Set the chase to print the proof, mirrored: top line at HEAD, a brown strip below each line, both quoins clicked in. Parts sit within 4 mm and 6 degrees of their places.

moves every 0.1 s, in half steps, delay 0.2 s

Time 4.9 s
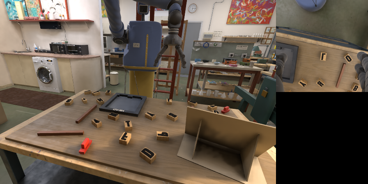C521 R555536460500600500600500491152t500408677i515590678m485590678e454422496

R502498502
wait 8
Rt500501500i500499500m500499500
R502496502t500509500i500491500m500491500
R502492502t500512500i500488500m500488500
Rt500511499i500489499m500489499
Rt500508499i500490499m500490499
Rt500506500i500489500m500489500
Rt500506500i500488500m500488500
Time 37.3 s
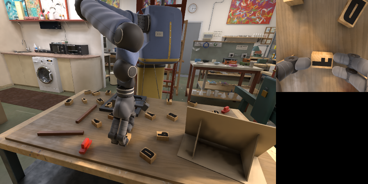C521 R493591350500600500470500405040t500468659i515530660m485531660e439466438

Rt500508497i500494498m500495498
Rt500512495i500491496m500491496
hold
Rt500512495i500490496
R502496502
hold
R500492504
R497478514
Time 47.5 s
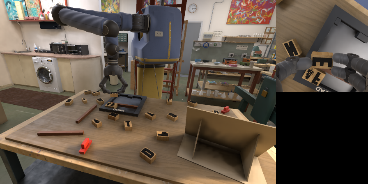C521 R469579433500600500594500535039t500469659i515530660m485530660e381467488

R525498456500430500500
R525500454498430500500
R525504456498432500500
R522506460498438500500
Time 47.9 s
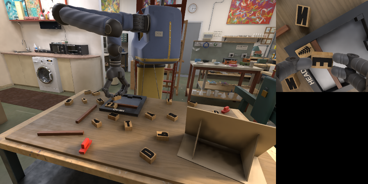C521 R474580422500600500562500578039t500469659i515530660m485530660e387468480

R518506466498448500500
R512508479498466500500
R507508493500482500500
R504504500
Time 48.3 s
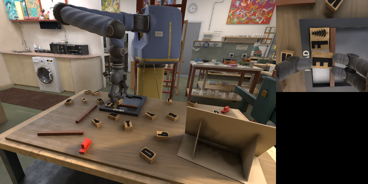C521 R477582414500600500528500596039t500469659i515530660m485530660e392468474

hold
R502496502498500500500
Re513434487
hold
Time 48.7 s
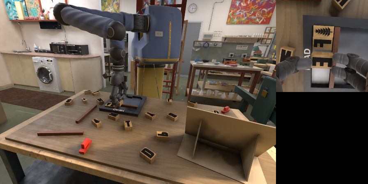C521 R478583414500600500525500597039t500469659i515530660m485530660e392469473

hold
R502500502500500502500
R502506502
R502512502502500502500
R502516502504500500500
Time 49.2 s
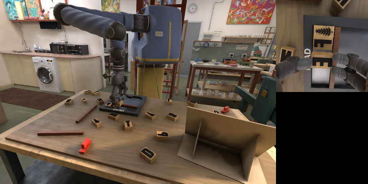C521 R478584414499600500525501597039t500469659i515530660m485530660e393469473

R500516502504500500500
R498516504504500500500
R496512504
R496506504t500509496i500493497m500493497
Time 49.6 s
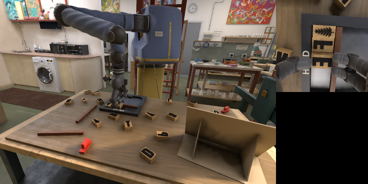C521 R477588414499600503525497597039t500469659i515530660m485530660e394471471

R498500504500500502500t500503499i500497499m500498499e505476492
R500498504t500499500i500501500m500501500
Rt500498500i500502500m500502500
hold
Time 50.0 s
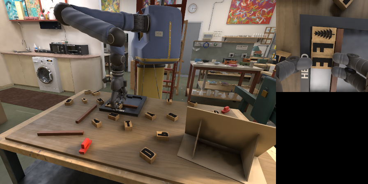C521 R477589414498600503525497597040t500468659i515530660m485530660e395467470

Rt500498500
hold
hold
hold
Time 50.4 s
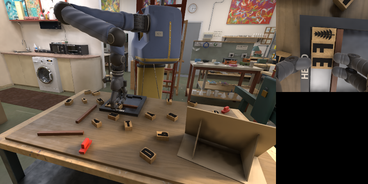C521 R477589414498600503525497597044t500466659i515532660m485532660e395468470

hold
R516478498498500500500
R533462489496500498500
R565464479496500498500e538476464
R592474467496502498500t500498500i500502500m500502500e567466439
R609482459e582478428
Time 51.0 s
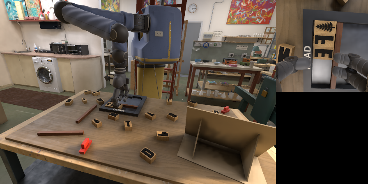C521 R484584411500600501525499597044t500466659i515532660m485532660e399465466

R611488461498502500500e586490431
R608492463
R609490461498502500500e597484436
R607492461e605472439
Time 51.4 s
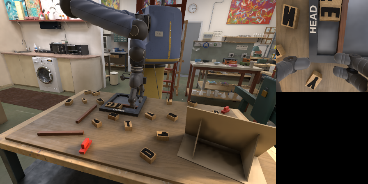C521 R508582402500600500527500596047t500465659i515534660m485534660e418460450

R611490461500502500500e602484444
R609492461e598500452
R609494461498502498500e597506458
R607494461e599508462
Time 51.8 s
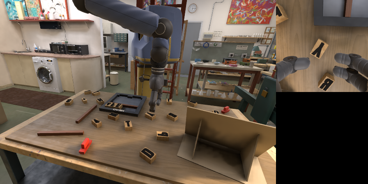C521 R532580392499600501528499596047t500464659i515534660m485534660e442456437

R609494461498502500500e604508465
R609496461e606510469
R611500461498502500500e609514473
R609504461498504500500e613518478
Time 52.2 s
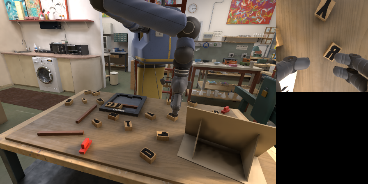C521 R556580383500600501529499596047t500464659i515534660m485534660e465457429

R609510461e618522482
R609512461
R606514463498502500500
R596514466
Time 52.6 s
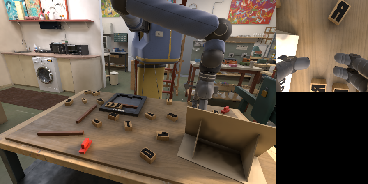C521 R580583374500600501531499595047t500464659i515534660m485534660e492461425

R581516472
R552514483
R525512491
R508506497496502498500
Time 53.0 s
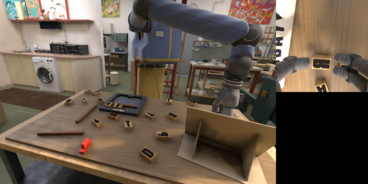C521 R597586367499600501532499595047t500464659i515534660m485534660e512466425

hold
hold
hold
hold
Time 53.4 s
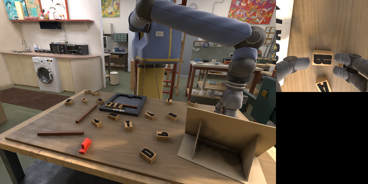C521 R599587366500600500533500594047t500464659i515534660m485534660e513467425

R502504504
R499508506
R499510506
R500508504t500503500i500496500m500496500
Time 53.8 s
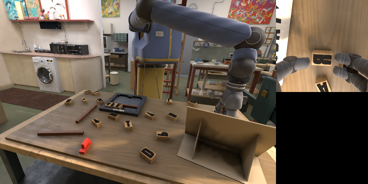C521 R599589367500600500533500594047t500464659i515534660m485534660e513467425

R502506502t500504500i500495500m500495500
R502502502i500495500m500495500
Ri500499500m500499500
Rt500504498i500498499m500498499
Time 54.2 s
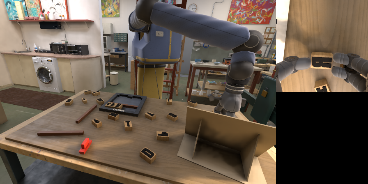C521 R599591367500600500533500594040t500468659i515530660m485530660e513469425

hold
R502496502t500505498i500497499m500497499
hold
Rt500505498i500496498m500496498
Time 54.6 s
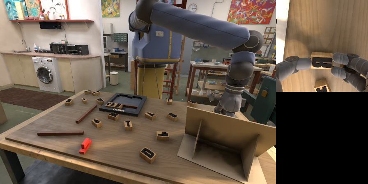C521 R599591367500600500533500594039t500468659i515530660m485530660e513469425

Rt500506498i500495498m500495498
hold
R498494504
R487478509t500508497i500494498m500494498
R468462515
R435460527e428466496
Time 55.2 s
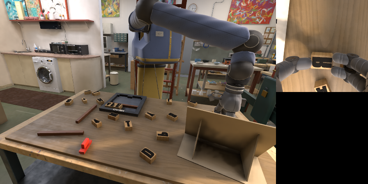C521 R598590367500600500533500594039t500468659i515530660m485530660e511467425

R407466541502498500500t500509496i500493497m500493497e401470500
R393474545502496500500
R389482547t500510496i500492497m500492497
R389482547502498500500
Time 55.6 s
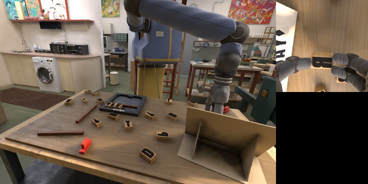C521 R582583373500600499532501595039t500468659i515530660m485530660e488461425

R390488549502498502500t500511496i500491497m500491497
R391490547502498502500e393488523
R391494547t500512495i500490497m500490497e397488527
R389498547502498500500
